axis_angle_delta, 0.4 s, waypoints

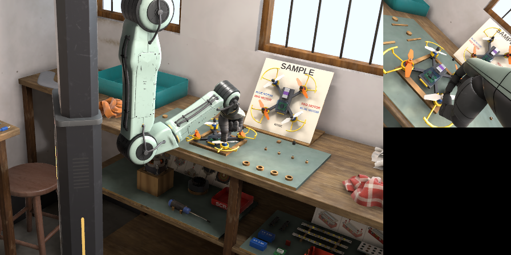R 427 207 68, 3 5 -100, 58 81 6, 0, tips 22 42 128, 25 68 130, 8 55 75, -14 51 67. Base. Camera -202 -1378 838, 27 88 -40, 96 -27 6

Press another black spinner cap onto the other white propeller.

position: 0.0 0.0 -0.8; thumb: 0.1 0.8 -0.3; index: 0.1 -0.8 -0.4; middle: 0.0 0.0 0.0; ring: 0.0 0.0 0.0
base: 0.0 0.0 0.0
